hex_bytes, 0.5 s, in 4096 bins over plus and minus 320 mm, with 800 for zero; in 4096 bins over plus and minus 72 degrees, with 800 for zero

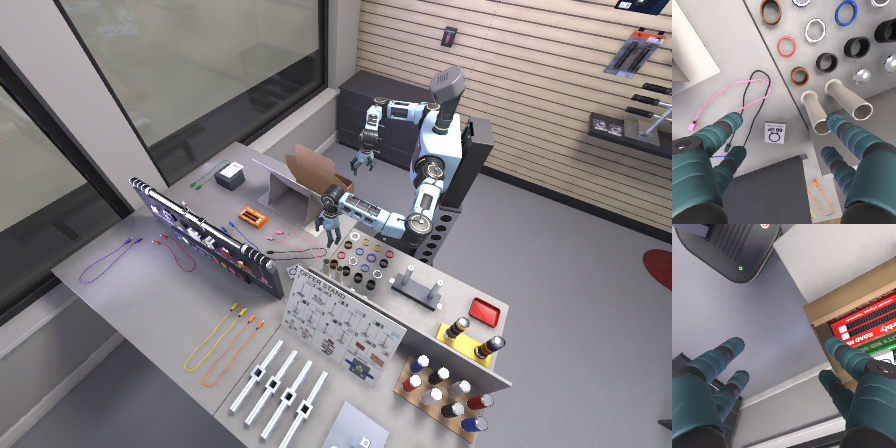R 165 984 1147, -6 99 13, -91 0 -41, 72, tips 19 -44 131, 19 44 131, -19 43 131, -19 -44 131. L -10 933 671, -9 99 -5, 51 0 -86, 76, tips 18 46 131, 19 -46 131, -19 -46 131, -19 46 131. Base. Camera 1930, 2 79 62, 100 -3 0

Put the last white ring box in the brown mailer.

8008008008008008005AA8008008008008008008008008008008008008008008008008008004FF8008008008008008008008008008008008007F68E878A
